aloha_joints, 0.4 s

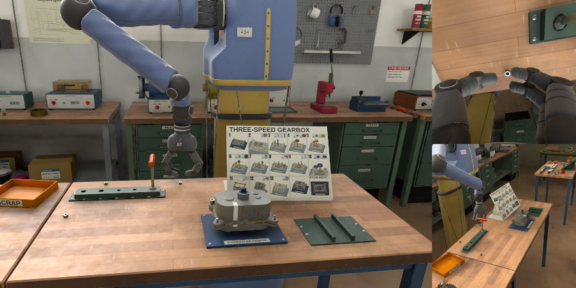R joints 89 54 -132 126 -55 -25 -106, 483 -324 40, 1 -1 -100, -15 -99 1, 22, tips 0 -23 159, 15 21 160, -15 21 160. Torso joints 920. Base. Camera 1659 -274 552, -95 6 -31, 6 100 2
[1.560, 0.939, -2.297, 2.202, -0.952, -0.428, -1.858, 0.14, 0.000, -0.023, 0.159, 0.015, 0.021, 0.160, -0.015, 0.021, 0.160, 0.920, 0.000, 0.000, 0.000]

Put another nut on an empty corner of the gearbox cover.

[1.519, 0.966, -2.292, 2.209, -0.936, -0.466, -1.861, 0.14, 0.000, -0.024, 0.159, 0.015, 0.021, 0.160, -0.015, 0.021, 0.160, 0.916, 0.000, 0.000, 0.000]
